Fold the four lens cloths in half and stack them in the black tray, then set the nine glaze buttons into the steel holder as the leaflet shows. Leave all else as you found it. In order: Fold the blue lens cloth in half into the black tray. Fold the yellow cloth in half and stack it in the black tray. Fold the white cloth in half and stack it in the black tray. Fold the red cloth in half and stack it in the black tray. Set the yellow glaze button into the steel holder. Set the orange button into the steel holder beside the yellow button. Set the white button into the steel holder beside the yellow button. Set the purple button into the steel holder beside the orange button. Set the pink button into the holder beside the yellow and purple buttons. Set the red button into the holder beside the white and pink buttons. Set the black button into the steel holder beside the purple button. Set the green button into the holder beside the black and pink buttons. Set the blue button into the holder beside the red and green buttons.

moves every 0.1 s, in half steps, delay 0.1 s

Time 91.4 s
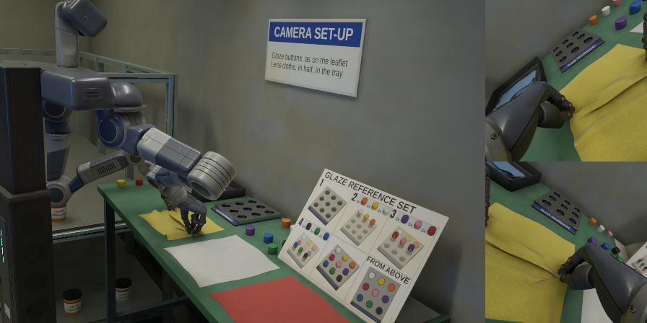C515 R468652598498600508588498548000t513540625i523549625m506551624r491540558l479541552e486581518 L445651643506600494412502452000t516456624i526450626m506453625r490459557l478459552e349637630

Rl500501499
Rr499501499l500501499 Lr500499499
Ri493480489r500502499 Lr500499499
Lr500498499
R498496500 L498498500
R500490498 L498496500
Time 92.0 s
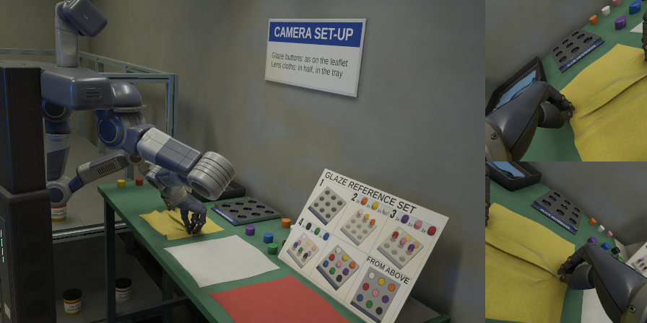C515 R468652598498600508588498547000t513540625i524548625m506551624r490542556l478542551e486581517 L445651643506600494412502452000t516456624i526450626m506453625r490457556l478458551e349637630

R500486498 L498490500502500500500
R498484498 L498486500
R496482499 L498482498
R498480500 L498480500
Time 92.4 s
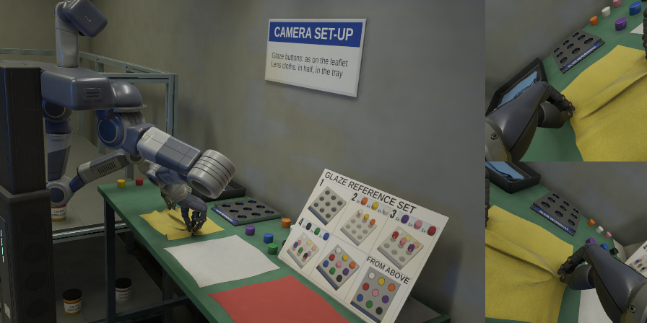C515 R468649598498600508588498548000t513540625i524548625m506551624r490542556l478542551e486579517 L445649643506600495412503452000t516456624i526450626m506453625r490457556l478458551e350637630

R498480500 L496478501
R498480500 L496480501
R498480500 L498482500
R498484498 L498484500
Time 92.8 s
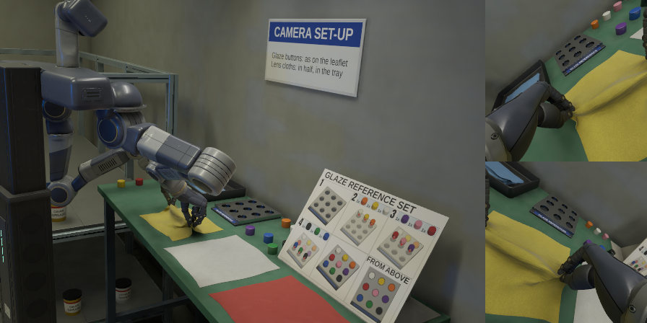C515 R469645598498600508588498547000t513540625i524548625m506551624r490542556l478542551e487577516 L444645643506600495412503452000t516456624i526450626m506453625r490457556l478458551e353637630

R498488498 L498488500
hold
R498498500
hold
